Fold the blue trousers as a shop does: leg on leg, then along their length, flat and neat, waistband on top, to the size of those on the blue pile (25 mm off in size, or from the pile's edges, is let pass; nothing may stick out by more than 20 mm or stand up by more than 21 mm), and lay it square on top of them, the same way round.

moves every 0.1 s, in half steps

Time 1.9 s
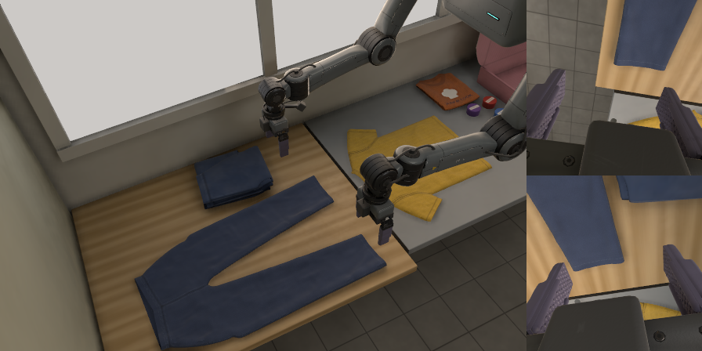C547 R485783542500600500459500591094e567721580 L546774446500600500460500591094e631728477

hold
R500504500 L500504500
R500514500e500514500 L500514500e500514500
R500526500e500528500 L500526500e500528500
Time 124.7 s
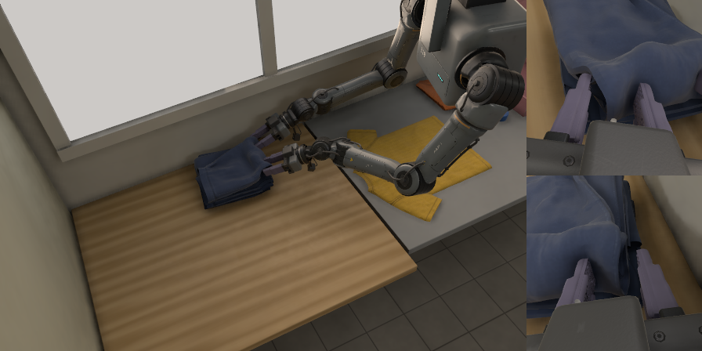C547 R462818585413539469466500594045e594785632 L472818552408538505506500600045e584777491

R505500509500504500500 L509500493
R509500509 L513500494
R515500508500502500500 L518500495
R518498510500502500500 L521498495
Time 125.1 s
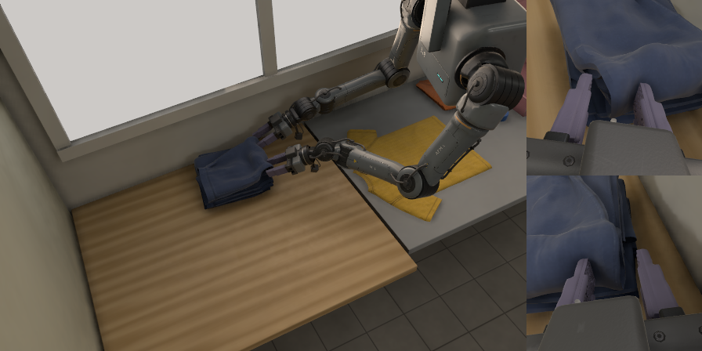C547 R464818586413539471468500595045e597785632 L475818551408538505506500600045e586778489

R520496511500502500500 L526498498
R522496513500504500500 L528498498
R522498515 L528498500
R524498513500502500500 L528496500
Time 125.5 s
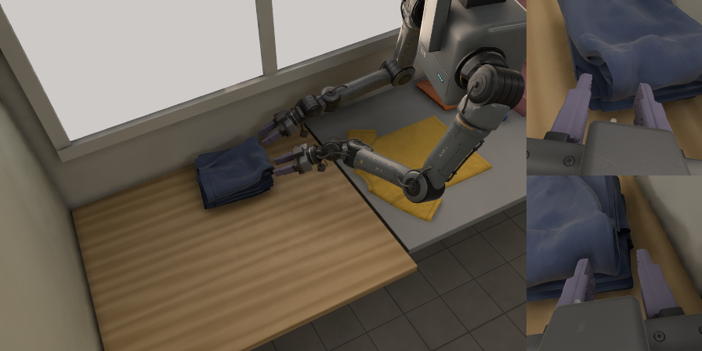C547 R469817589412539472470500595045e602785634 L481817550408539505506500600045e590779486

R524494511500502498500 L526494500500500498500
R524494509 L526496498500498498500e506502489
R522492509502502498500 L526494498500498498500
R524492509 L526490500499498496500
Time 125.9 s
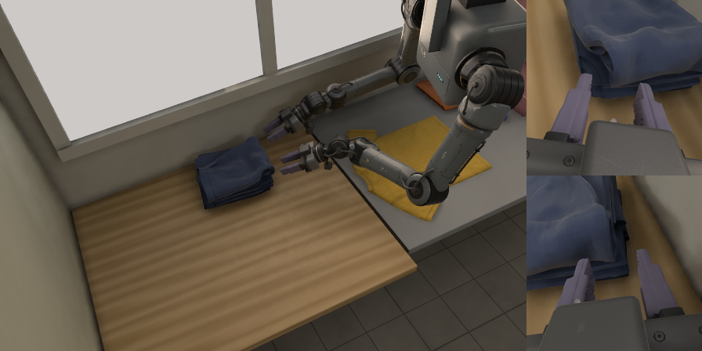C547 R474816591413541474472500596045e607785636 L487816550409540505505500600045e592780483

R526488508501500496500 L527490502
R526488508501500496500 L527488502499500496500
R525484506501502496500 L528484500499500496500
R527484504 L528484500499498496500
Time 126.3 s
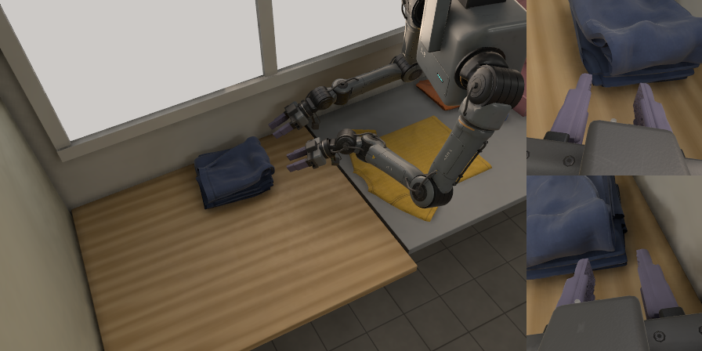C547 R480812593414544475472500596045e612784639 L494813550410543504505500600045e594781482

R527482506502502498500 L529484502499498496500
R526482508501502496500 L527482504
R517488504 L518488501500500498500
hold
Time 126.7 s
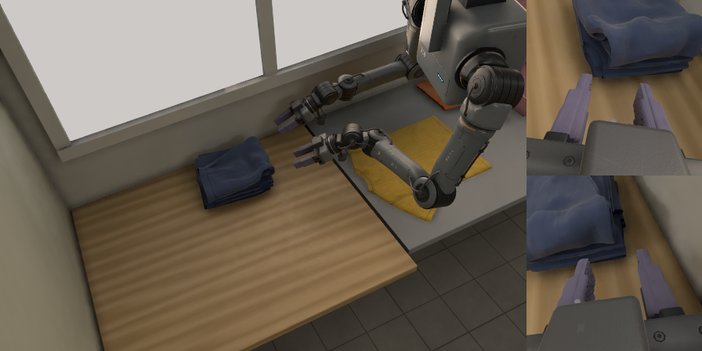C547 R485810594415546476473500596045e616784640 L499810551411545504504500600045e596782481

hold
L498500500
hold
hold
R499496496500498500540 L501498490500502500540
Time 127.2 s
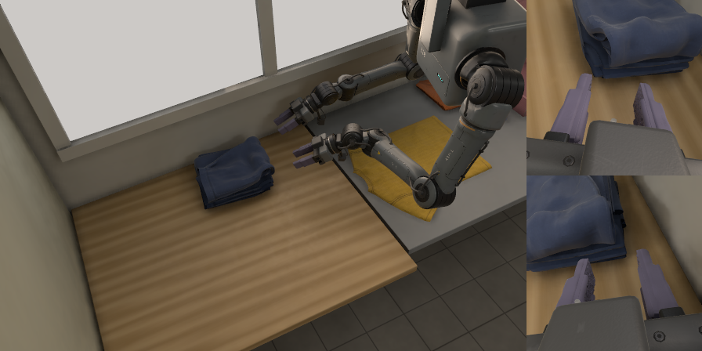C547 R485810594414546476473500596045e616784640 L498810551411545503504500600045e596782481

R497492492500498500540 L499496482500506500540
R494490489500500500540 L500494474500510500540
R492488487500500500540 L499492468500512502540e507486438
R492488485500500498528 L499494464500514502540
